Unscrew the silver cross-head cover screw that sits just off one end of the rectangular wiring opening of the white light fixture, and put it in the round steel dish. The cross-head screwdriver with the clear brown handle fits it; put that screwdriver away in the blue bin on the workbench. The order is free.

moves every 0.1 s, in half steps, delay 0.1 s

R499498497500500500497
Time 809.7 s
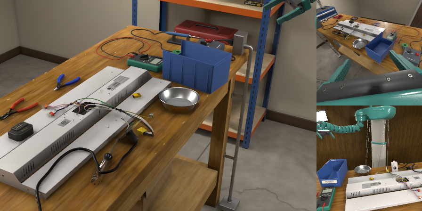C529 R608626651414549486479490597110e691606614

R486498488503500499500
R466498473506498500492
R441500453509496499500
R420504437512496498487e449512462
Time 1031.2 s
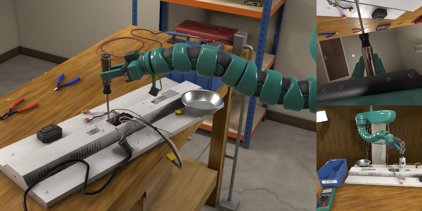C529 R463645557409535521477499403025e574638533

R503510499501482498500
R503510497501482498500
R503510497503482499500
R504510495503482499500
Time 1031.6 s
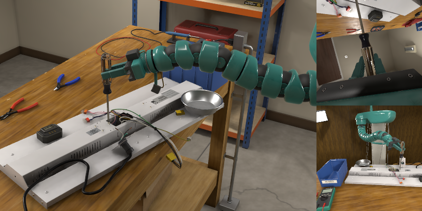C529 R463645557406534509490499401025e576636540

R505510498501482496500
R505510498501482496500
R506510496503482499500
R508510497503480499500
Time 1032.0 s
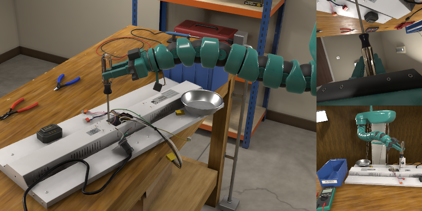C529 R464645557405532498502499400025e579633547

R508510497503480499500
R509510495504478500500
R510510491506476502500
R511510494505476504500
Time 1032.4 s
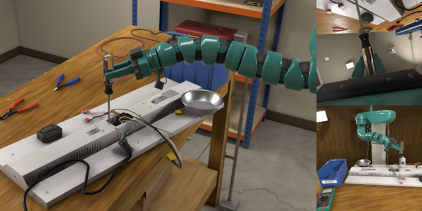C529 R465645556406530484517501402025e579633553

R513510494505476504500
R511512494506478502500
R510510496506482502500
R506510496504490500500
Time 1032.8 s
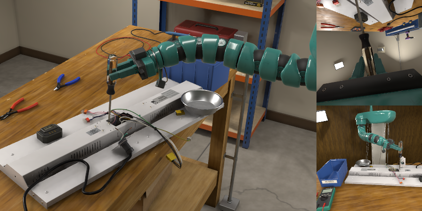C529 R467645555408525469533504406025e579632558

R503510497503496497500
hold
hold
R504506500
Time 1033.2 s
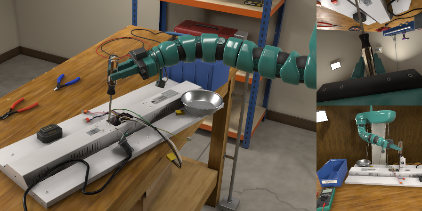C529 R468645555409525467535505407025e579631559

R508504501
R508496501
R504490501501502496500
R489488500499516493500
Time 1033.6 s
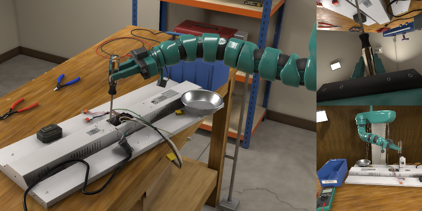C529 R469645555409526467535505407025e580632559

R478492500496532490500
R479494498497542490500
R484496502497546492500
R487496506496550494500
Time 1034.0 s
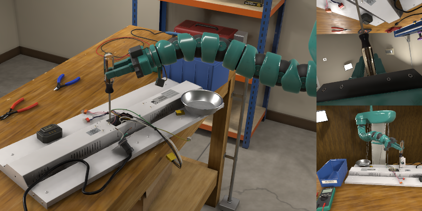C529 R465644556406532487514501401025e578633552

R491500507498554495500
R498498506501558498500e477516398
R503498503502562501500e475504395
R511496500502562505500
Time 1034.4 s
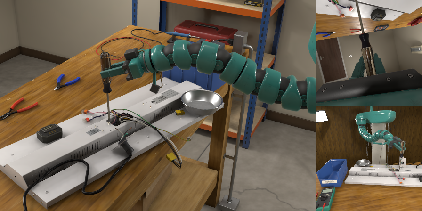C529 R463644558409536523475500403025e574637534

R516496498503560508500e478490399
R522494498503558510500e478474405
R522496498502552512500e477460417
R525494497501544513500e481452436
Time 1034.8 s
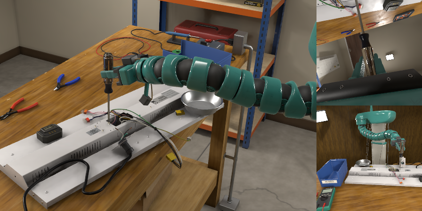C529 R465644558424530558439498421025e569635514

R519496495501526509500
R510494496500510504500
hold
hold
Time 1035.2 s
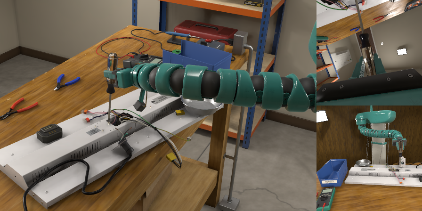C529 R468644557433526570427495432025e566628505

R503496499
R503498499
R503502499
R503506499
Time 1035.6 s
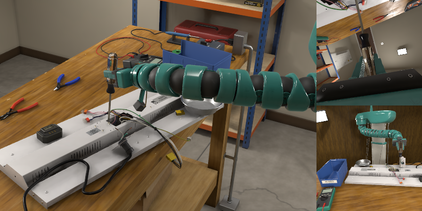C529 R468644557433527570427495432025e566628505

R503510497
R503512499500498500500
R498510499499492497500
R494510500499484493500
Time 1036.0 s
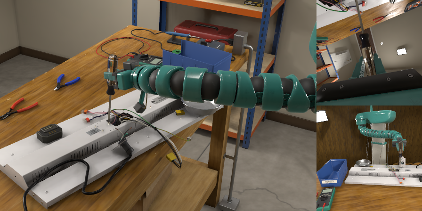C529 R468645557432526569428495431025e566629505

R489510500499478491500
R490510503499474491500e511526530
R490510503501474492500e512524535
R491510501501474492500
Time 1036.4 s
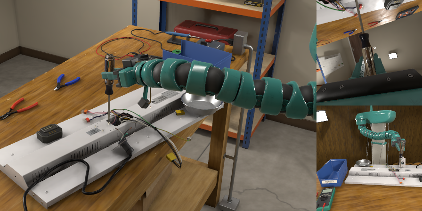C529 R466645557424531557440498420025e568634510

R492510503501474492500
R495510502500474494500
R495510502502474494500
R496510500501476496500
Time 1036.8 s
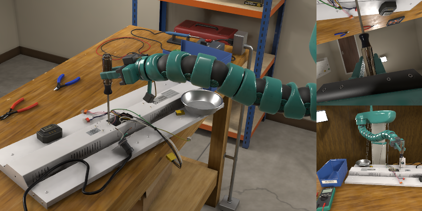C529 R464645557416534542455499411025e571637519

R497510501501478496500
R500510500501480496500
R500510500501482496500
R500510500501482498500
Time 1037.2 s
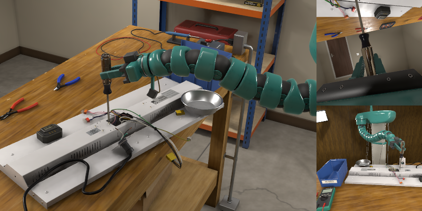C529 R463645557411535529469500405025e573638528

R500510500501482498500
R500510500501482498500
R501510498501482498500
R503510497503482499500
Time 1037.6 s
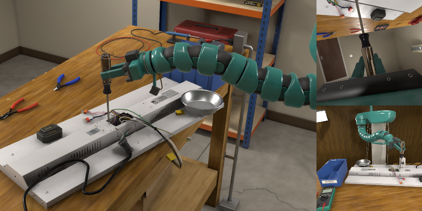C529 R463645557408535517481499402025e575637535

R503510497503480499500
R503508497501480498500
R503510497501482496500
R506510496503482497500
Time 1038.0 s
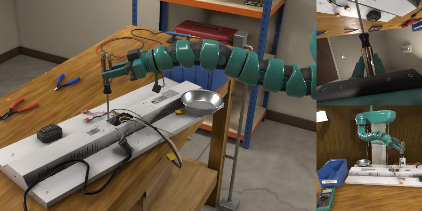C529 R463645557406533505495499400025e578634544

R508510497503482499500
R508510497503482499500
R508510497503480499500
R507510494503480499500
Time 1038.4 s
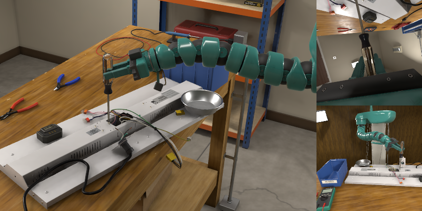C529 R464645556405531493507499400025e580632550

R509510495504478500500
R511510494506476502500
R513510494506476502500
R512512492506476502500
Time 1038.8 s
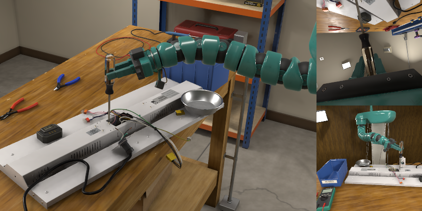C529 R466645556406528478523501403025e580633555

R511512494506478502500
R509510495506484502500
hold
hold
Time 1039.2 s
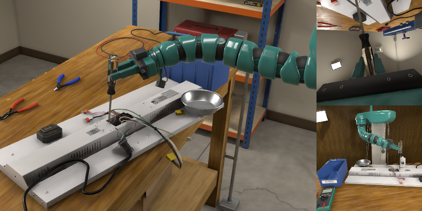C529 R468645555409524467535504407025e579631559

hold
R504506500
R508504501
R507496503
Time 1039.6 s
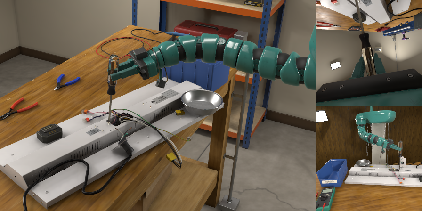C529 R468645555409524467536505407025e580631559

R502490501502502494500
R489488500499516491500
R480492501496532490500
R479496498496542490500
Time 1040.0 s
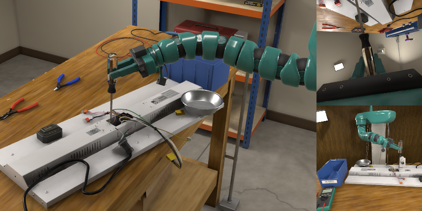C529 R467644556408529473529503404025e580631558

R484498502497546492500
R488496504498548495500
R493500506500552496500
R497498503501556498500e477512407
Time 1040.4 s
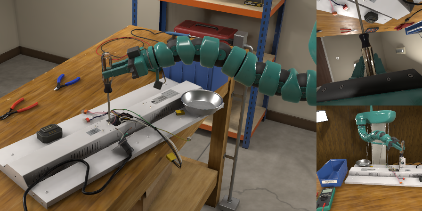C529 R463644557406534503497500400025e577636544

R501498503500558500500
R508496501501558503500e475494401
R515496500501560507500e478492399
R520496497502560512500e476480400
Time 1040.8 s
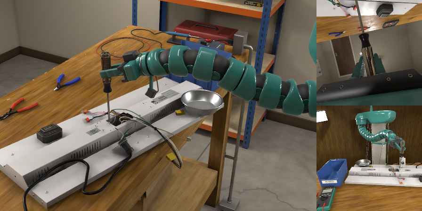C529 R464644558415534540457500410025e572637525

R522498498502554512500
R524496495502544512500
R521498496501530509500
hold
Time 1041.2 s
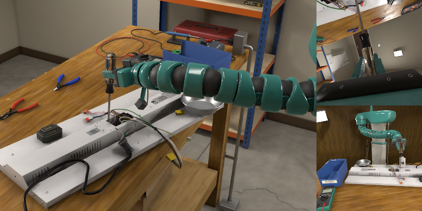C529 R467644557431527567429496429025e567630507

hold
hold
R504500495502500501500
R504504495
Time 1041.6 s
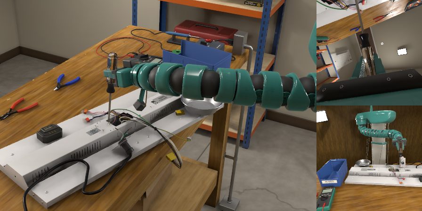C529 R468644558433527570427495432025e566628505

R503510497
R503514499
R500510500499494497500
R496510500500488496500
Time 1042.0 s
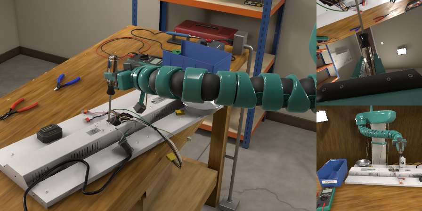C529 R468645557433526570427496431025e566629505

R493510501499480493500
R490510503499476491500
R490510503499474491500
R490510503501472492500
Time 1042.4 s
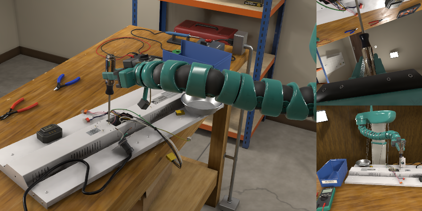C529 R466645557425530559438498422025e568635509

R490510503501472492500
R492510503500474494500
R495510502502476494500
R497510503501476496500
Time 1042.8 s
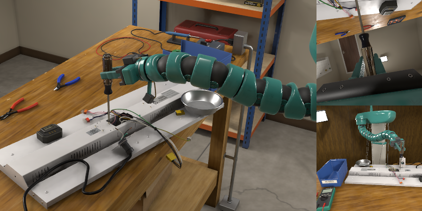C529 R464645557416533543454499411025e571638519

R497510503501478496500
R497510501501480496500
R500510500501480496500
R500510500501480496500
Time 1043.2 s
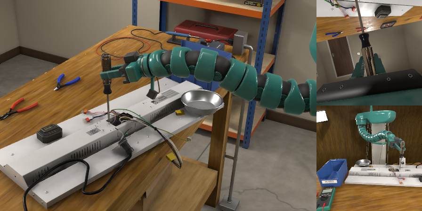C529 R463645557411534530468500405025e573638528

R500510500501482496500
R500510500501482498500
R503510499501482498500
R503508499503482499500
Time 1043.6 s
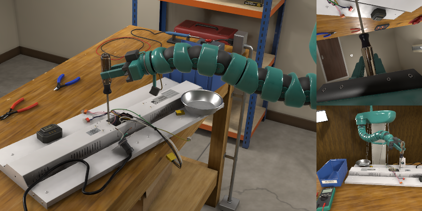C529 R463645557408534518480499402025e575637535

R503508497503482497500
R503508499501482496500
R503508497501482498500
R507510499503482499500
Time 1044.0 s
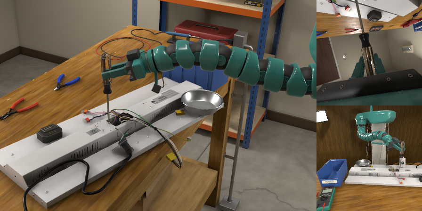C529 R463645557406533506493499400025e578633543

R508510497503482499500
R507510499503482497500
R506510496503480497500
R506510496503480499500
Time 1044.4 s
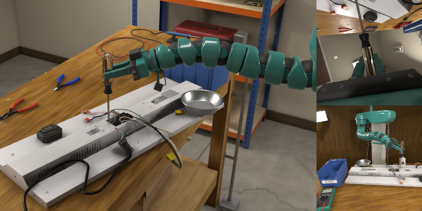C529 R464645557405531494506499400025e580631550

R509510495504478500500
R511510494506476502500
R512510492506476502500
R512510492505476504500
